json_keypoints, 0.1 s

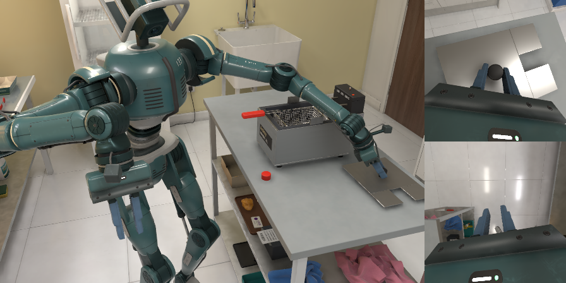R 491 -443 289, 29 -16 -94, -39 -92 4, 24. L 694 439 32, 52 26 -81, 44 -90 -1, 31. Base. Camera 970 -725 779, -58 64 -50, 75 66 -3
{"right": {"points": [456.3, -423.3, 402.1, 500.0, -422.1, 288.2, 482.8, -463.0, 289.8]}, "left": {"points": [630.9, 407.3, 129.1, 704.9, 416.0, 31.6, 682.2, 461.9, 31.9]}, "base": [0.0, 0.0, 0.000]}

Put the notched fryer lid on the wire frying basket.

{"right": {"points": [456.3, -423.5, 402.1, 500.0, -422.2, 288.1, 482.8, -463.1, 289.7]}, "left": {"points": [630.0, 406.9, 145.1, 697.3, 429.0, 47.7, 687.8, 448.2, 47.8]}, "base": [-0.2, 0.1, 0.000]}
